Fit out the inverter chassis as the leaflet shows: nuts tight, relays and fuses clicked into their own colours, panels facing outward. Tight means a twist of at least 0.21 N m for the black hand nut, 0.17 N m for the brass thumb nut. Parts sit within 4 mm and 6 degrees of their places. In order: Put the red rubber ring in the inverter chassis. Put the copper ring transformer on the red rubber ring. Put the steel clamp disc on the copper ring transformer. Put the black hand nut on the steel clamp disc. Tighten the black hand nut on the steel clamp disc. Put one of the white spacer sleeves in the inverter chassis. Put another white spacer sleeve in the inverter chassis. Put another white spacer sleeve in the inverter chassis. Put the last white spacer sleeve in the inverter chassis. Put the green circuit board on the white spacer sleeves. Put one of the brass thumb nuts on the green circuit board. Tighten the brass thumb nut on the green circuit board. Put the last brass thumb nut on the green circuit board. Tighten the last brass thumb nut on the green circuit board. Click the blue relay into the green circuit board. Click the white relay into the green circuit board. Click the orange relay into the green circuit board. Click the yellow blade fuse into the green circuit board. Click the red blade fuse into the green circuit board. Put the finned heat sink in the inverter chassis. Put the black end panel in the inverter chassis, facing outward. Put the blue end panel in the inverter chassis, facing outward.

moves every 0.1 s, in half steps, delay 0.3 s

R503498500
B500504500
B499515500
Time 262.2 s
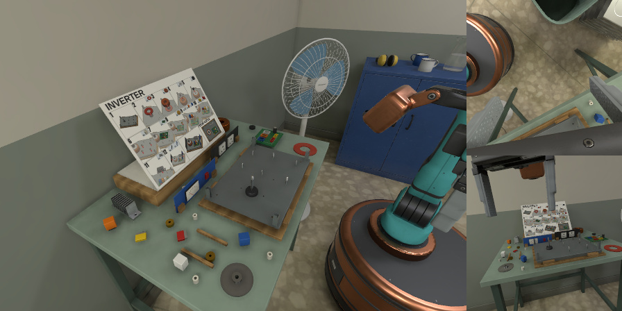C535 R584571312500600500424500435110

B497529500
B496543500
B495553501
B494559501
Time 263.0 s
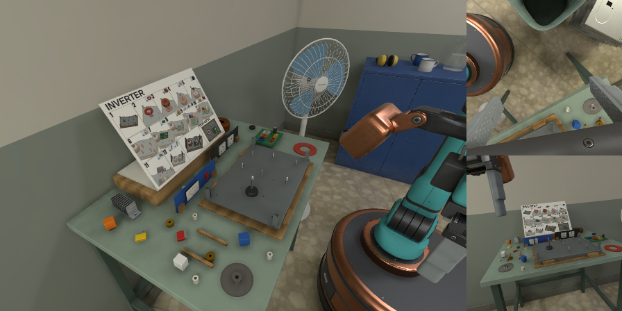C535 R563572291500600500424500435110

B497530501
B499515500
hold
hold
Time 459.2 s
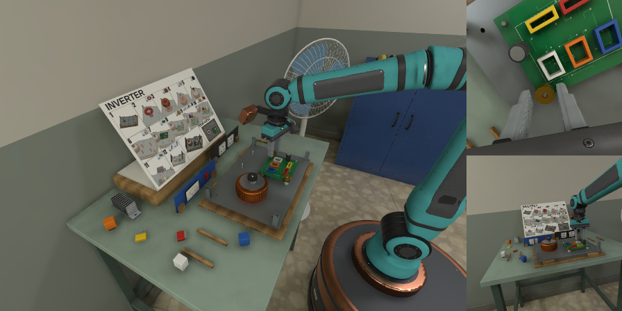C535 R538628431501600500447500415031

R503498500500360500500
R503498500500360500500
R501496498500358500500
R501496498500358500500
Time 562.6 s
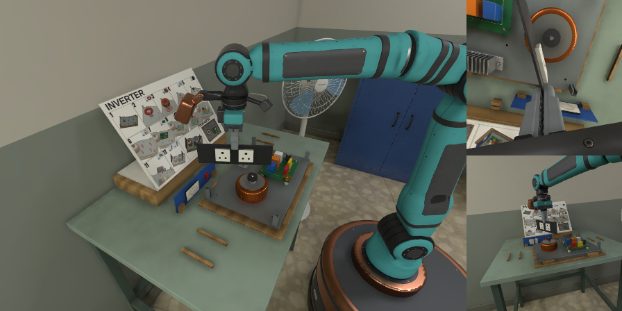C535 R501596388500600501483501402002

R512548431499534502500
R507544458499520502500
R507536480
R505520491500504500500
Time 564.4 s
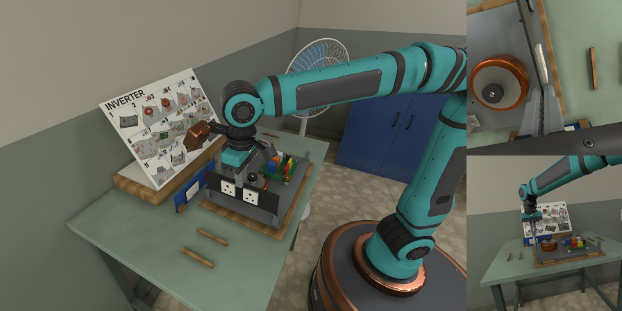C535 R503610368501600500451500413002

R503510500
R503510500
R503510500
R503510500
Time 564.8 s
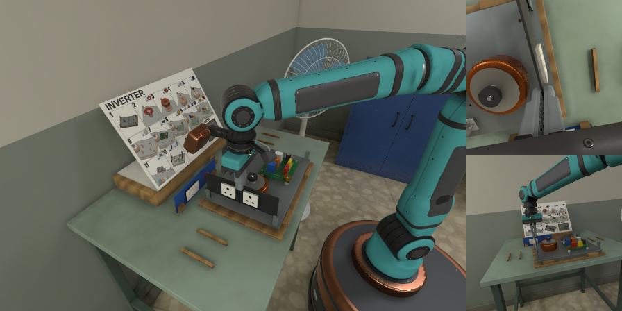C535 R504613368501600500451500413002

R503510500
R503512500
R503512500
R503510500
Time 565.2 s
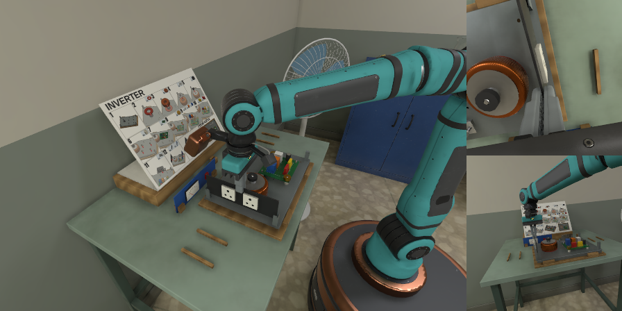C535 R504615368501600500451500413002

R503510500
R503510500
R503510500
R503510500
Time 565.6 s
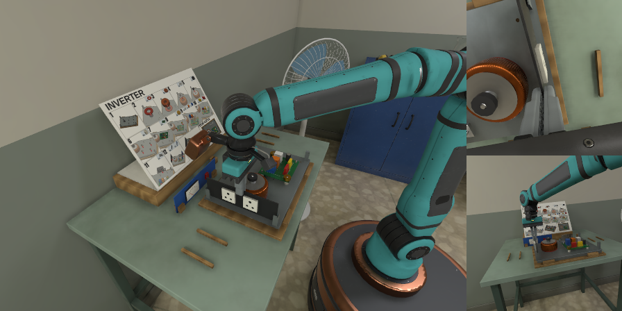C535 R504617368501600500451500413002

hold
R503502500
hold
hold
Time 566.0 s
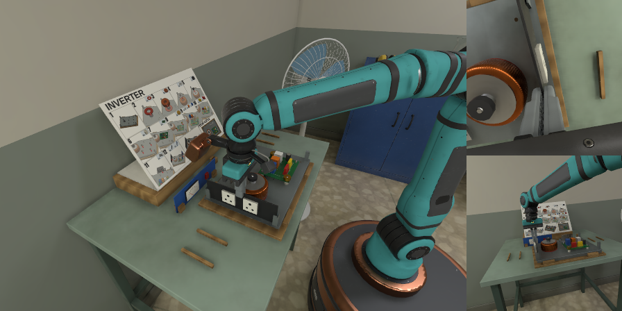C535 R504619368501600500451500413002

R503496500
hold
hold
hold
R503498500500500500515
R503498500500500500509
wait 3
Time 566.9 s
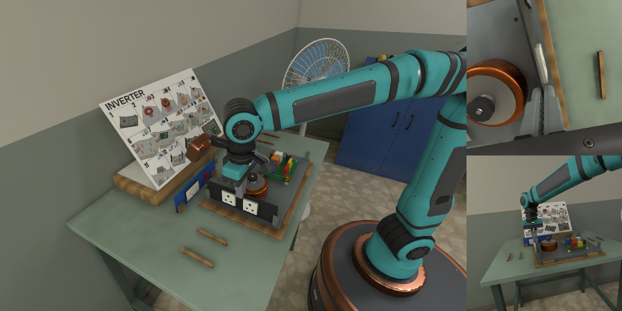C535 R504619368501600500451500413011

hold
R503482500
R502466501500502500500
R492456509500514500500
R482458518500530500500
R468466528500556500500
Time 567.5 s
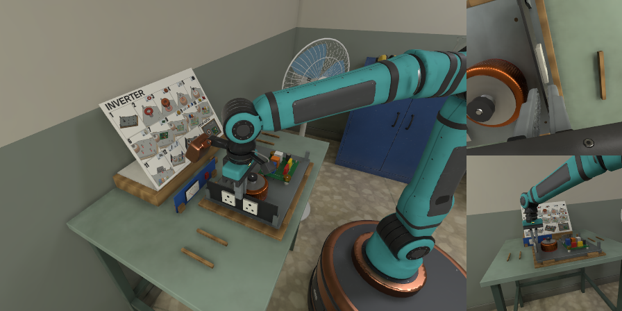C535 R504618368501600500451501413011

R460476537500578500510
R458484543502594501500
R458490546502600501500
R457496547502600501500
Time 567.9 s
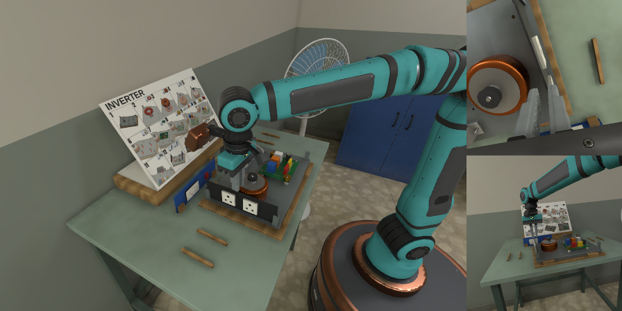C535 R500612371501600500434500425011

R450500549500600500500
R439506556500596500500
R431510559500590500500
R421516564500582500500
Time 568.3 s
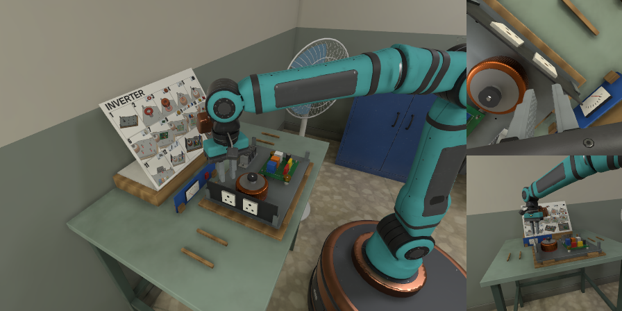C535 R492611379500600500404500472021

R417520563502572501500
R421524558502560501500
R433528548502546501500
R456536533500528500500
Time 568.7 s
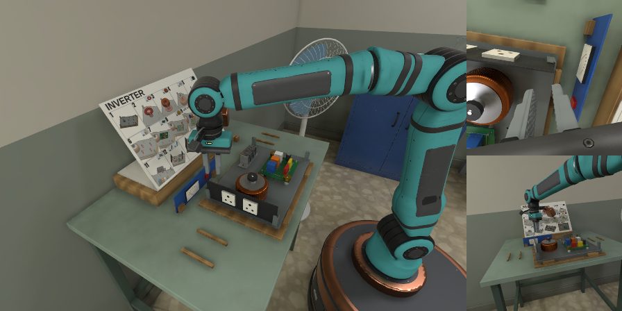C535 R480613388500600499403500524021

R476542519500516500500
R492542506
R499540502
R503532500
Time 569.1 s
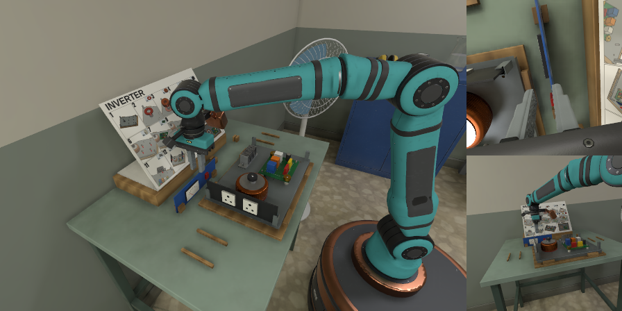C535 R469619396500600500412500548021

R503524500
R503514500
hold
hold
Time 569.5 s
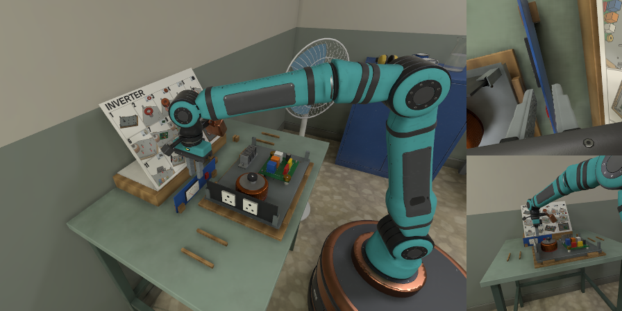C535 R468626396500600500413500549021

hold
hold
R503496500500500500479
hold
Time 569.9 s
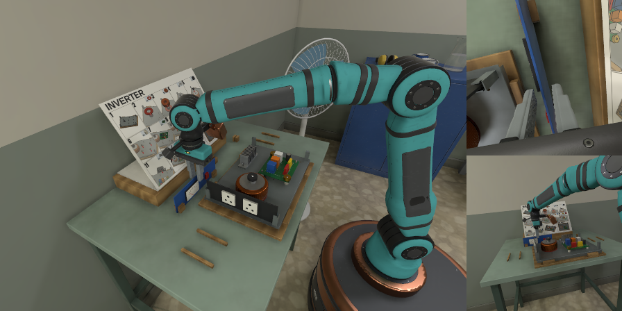C535 R468627396500600500413500549021

hold
hold
hold
hold
R503478500
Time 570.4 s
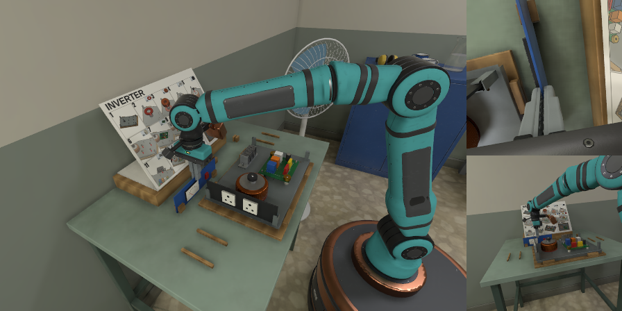C535 R468627396500600500413500549002

R503456500
R504428501
R510408504500496500500
R526388512500486500500
R547376525500474500500
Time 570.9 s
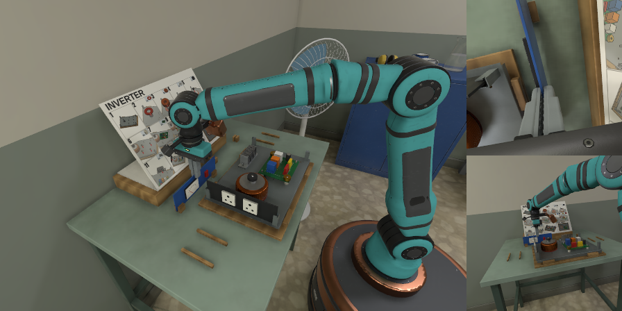C535 R468622397500600500413500549002

R573384541500460500500
R592402553500448500500
R607432560500440500500
R614454564500436500500
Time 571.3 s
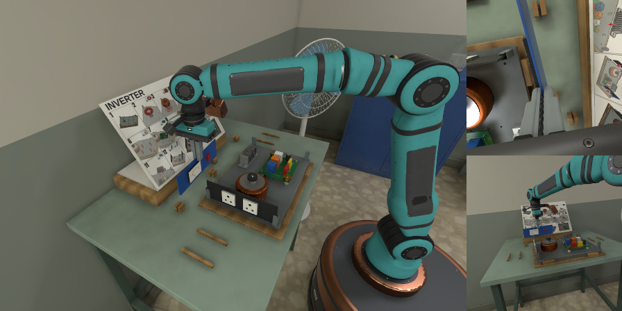C535 R474604400500600500407500538002

R617474567500434500500
R620486566500434500500
R620496566502432501500
R620502566502432501500
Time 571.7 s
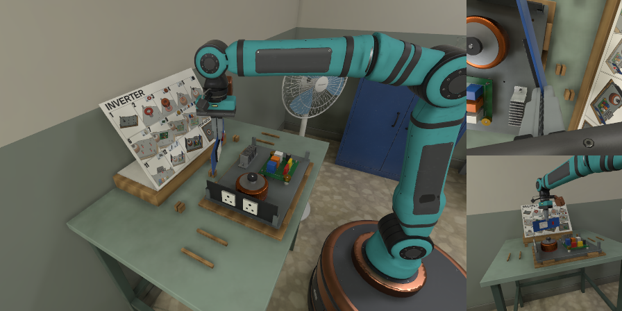C535 R492595411500600500400500502002

R618510568502432501500
R618516568500434500500
R618522568501434498500
R618526565501434498500
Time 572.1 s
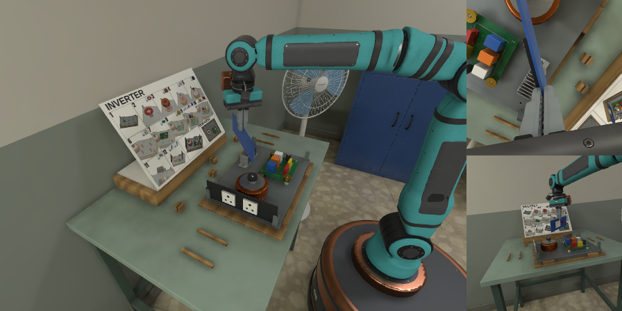C535 R511595422500600500407500463002

R612530563502436501500
R604532558502442501500
R589532550500450500500
R574530540501460498500
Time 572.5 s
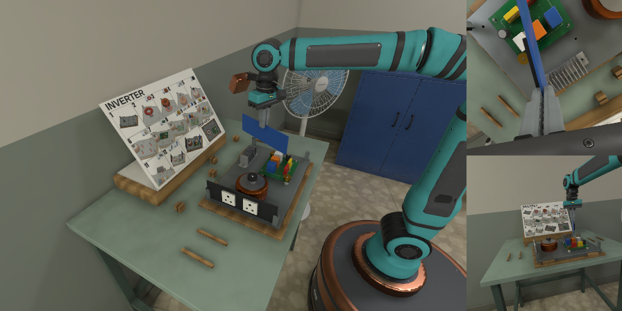C535 R530600433500600500427500431002

R552526529501472498500
R535518517500482500500
R518510507500490500500
hold
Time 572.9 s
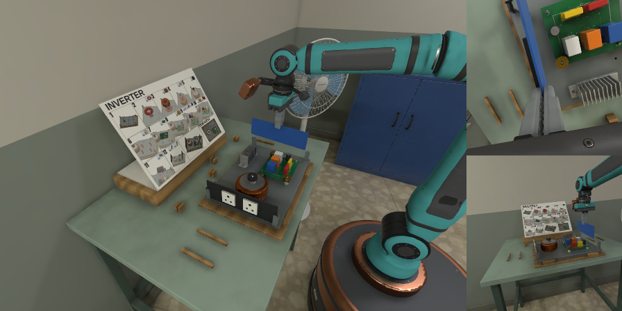C535 R543606441500600500447500415002

hold
hold
hold
hold
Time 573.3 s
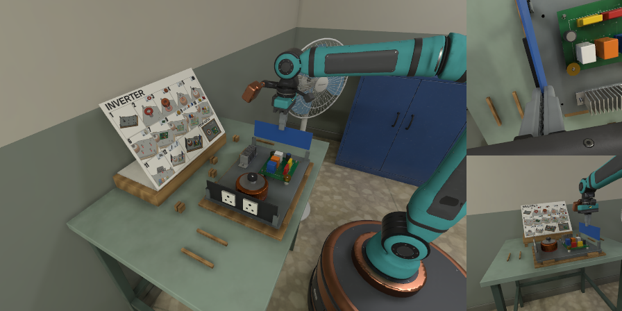C535 R545607442500600500451500413002

hold
hold
R501498498
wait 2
R500498500
R500500500
R500504500
R503508500
R503510500
R503510500
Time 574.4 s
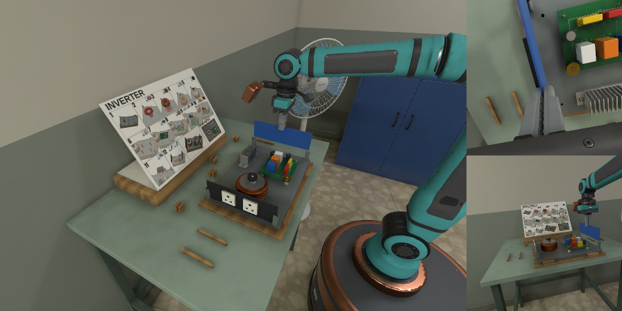C535 R545608442500600500451500413002

R501510498
R501512498
R501512498
R503512500
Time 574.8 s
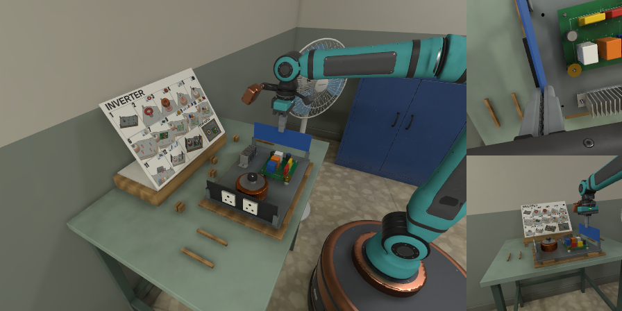C535 R545610442500600500451500413002

R503512500
R503512500
R501510498
R501510498
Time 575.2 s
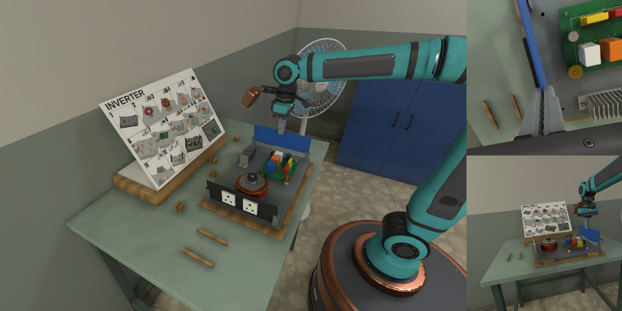C535 R545613442500600500451500413002

R501510498
R503512500
R503512500
R503512500
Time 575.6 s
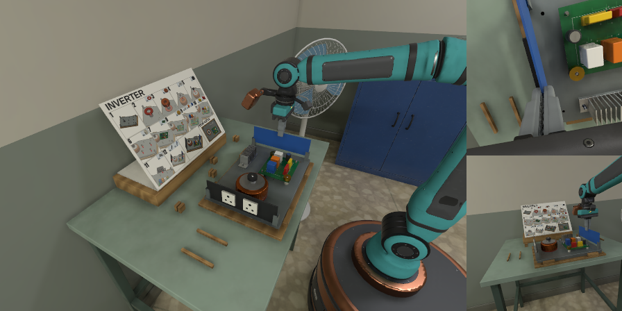C535 R545615442500600500451500413002

R501512498
R501510498
R501510498
R503510500
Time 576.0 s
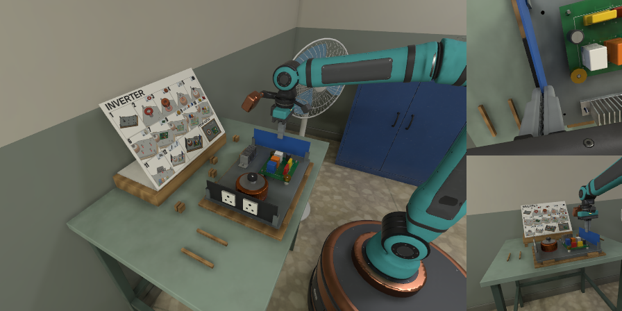C535 R545617442500600500451500413002

R503508500
R503504500
hold
hold
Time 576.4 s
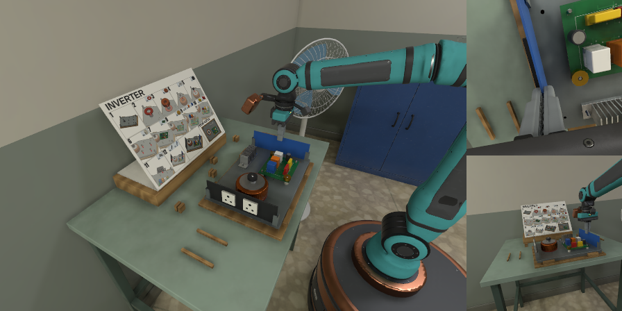C535 R545619442500600500451500413002

R501496498
hold
hold
hold
R503498500500500500514
R503498500500500500509
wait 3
